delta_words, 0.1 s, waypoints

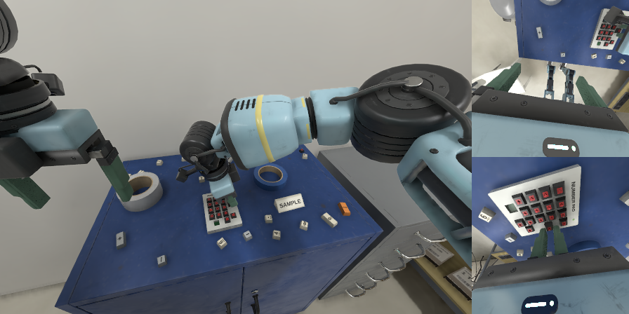R -10 396 312, 29 95 7, -24 0 97, 14. L -224 200 166, 0 100 0, 99 0 11, 110. Base. Camera 431, 0 62 79, 100 0 0

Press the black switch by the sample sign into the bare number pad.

R down 3 near 1 tipnear 1 close 1 L right 0 B500500500
